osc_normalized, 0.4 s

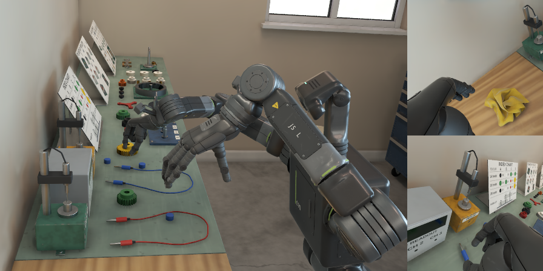R 577 -349 1021, 33 5 -94, 48 -87 12, 15, tips 15 26 124, 15 67 125, 6 44 75, -10 40 66, -21 39 60. L 450 245 1230, 0 0 -100, -100 0 0, 96, tips 15 12 123, 21 -106 124, 4 -106 125, -13 -107 122, -28 -104 102. Base. Camera 596 1061 1663, -17 -91 -38, -99 15 8

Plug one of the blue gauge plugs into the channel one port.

[0.057, -0.107, -0.248, 0.076, -0.108, -0.416, 0.69, 0.000, 0.000, 0.000, 0.000, 0.000, 0.000, 0.000, 0.000, 0.000, 0.000, 0.000, 0.000, 0.000, 0.000, 0.000, 0.000, 0.000, 0.000, 0.000, 0.000, 0.000, -1.00, 0.000, 0.000, 0.000, 0.000, 0.000, 0.000, 0.000, 0.000, 0.000, 0.000, 0.000, 0.000, 0.000, 0.000, 0.000, 0.000, 0.000, 0.000]
